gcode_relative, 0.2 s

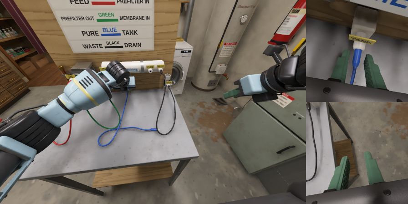R 470 -335 203, 57 0 -82, 0 -100 0, 28. L 729 83 79, 59 0 -81, 0 -100 0, 28. Base. Head -7 43. Camera 214 -10 441, 73 -9 -68, -12 -99 0

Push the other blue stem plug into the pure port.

T2 G91 G1 X-12.9 Y-1.2 Z14.9
